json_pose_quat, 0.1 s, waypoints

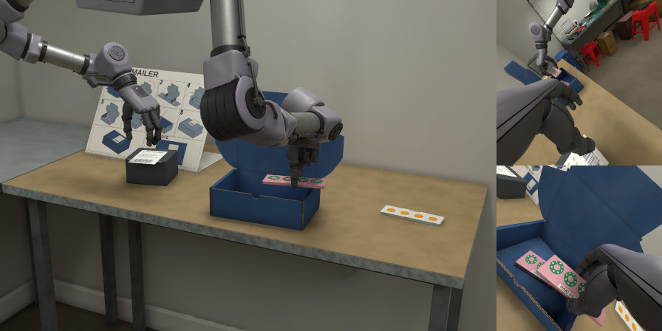R 281 -207 910, 0 0 -100, 79 61 0, 46, tips 14 16 124, 23 78 126, 5 76 125, -12 42 56, -28 39 52. L 119 192 956, 0 -1 -100, -17 99 -1, 66, tips 15 -7 125, 24 -87 125, 5 -87 126, -11 -40 66, -27 -38 59. Base. Camera -804 -1121 1415, 67 67 -32, 71 -71 1
{"right": {"position": [0.281, -0.207, 0.910], "rotation": [0.002, 0.442, 0.897, -0.001], "gripper": 0.046, "thumb": [0.014, 0.016, 0.124], "index": [0.023, 0.078, 0.126], "middle": [0.005, 0.076, 0.125], "ring": [-0.012, 0.042, 0.056], "little": [-0.028, 0.039, 0.052]}, "left": {"position": [0.119, 0.192, 0.956], "rotation": [0.001, -0.084, 0.996, -0.005], "gripper": 0.066, "thumb": [0.015, -0.007, 0.125], "index": [0.024, -0.087, 0.125], "middle": [0.005, -0.087, 0.126], "ring": [-0.011, -0.040, 0.066], "little": [-0.027, -0.038, 0.059]}, "base": [0.000, 0.000, 0.000]}

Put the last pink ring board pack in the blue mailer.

{"right": {"position": [0.276, -0.173, 0.908], "rotation": [0.000, 0.444, 0.896, 0.000], "gripper": 0.031, "thumb": [0.016, 0.030, 0.122], "index": [0.022, 0.068, 0.125], "middle": [0.005, 0.071, 0.124], "little": [-0.027, 0.040, 0.052]}, "left": {"position": [0.120, 0.193, 0.956], "rotation": [0.002, -0.084, 0.996, -0.007], "gripper": 0.065}}
